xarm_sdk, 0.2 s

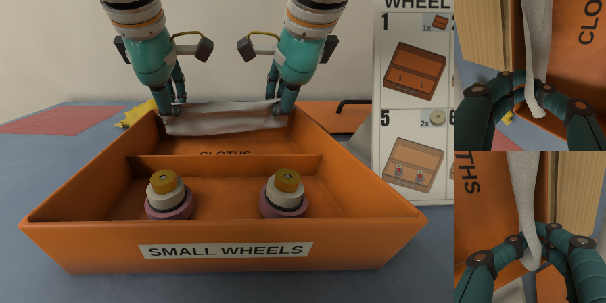R 530 -98 96, 54 -1 -84, 84 0 54, 0, tips 0 -5 146, 12 8 147, -12 7 147. L 527 102 96, 54 0 -84, -84 0 -54, 0, tips 0 6 146, 12 -9 148, -12 -9 148. Base. Head 0 32. Camera 198 0 199, 85 0 -53, 0 -100 0
right.set_servo_cartesian([529.9, -98.0, 96.4, 147.4, 0.2, 89.8])
right.set_gripper_position(0)
right.move_thumb(0.0, -5.2, 145.8)
right.move_index(11.5, 7.6, 147.4)
right.move_middle(-11.5, 6.8, 147.0)
left.set_servo_cartesian([526.9, 102.2, 95.9, -147.4, 0.1, -89.7])
left.set_gripper_position(0)
left.move_thumb(0.0, 5.8, 146.2)
left.move_index(11.5, -9.2, 148.1)
left.move_middle(-11.5, -8.6, 147.7)
base.move(0.0, 0.0, 0.0)
head.move(-0.1, 32.1)

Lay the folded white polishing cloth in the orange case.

right.set_servo_cartesian([529.0, -98.0, 79.5, 147.2, 0.2, 89.8])
right.move_thumb(0.0, 12.0, 136.6)
right.move_index(11.5, -7.4, 140.5)
right.move_middle(-11.5, -7.0, 140.4)
left.set_servo_cartesian([526.9, 102.2, 79.9, -147.4, 0.1, -89.7])
left.move_thumb(0.0, -11.7, 136.7)
left.move_index(11.5, 7.8, 140.5)
left.move_middle(-11.5, 6.5, 141.1)
base.move(-0.1, 0.1, 0.0)
head.move(0.1, 32.1)
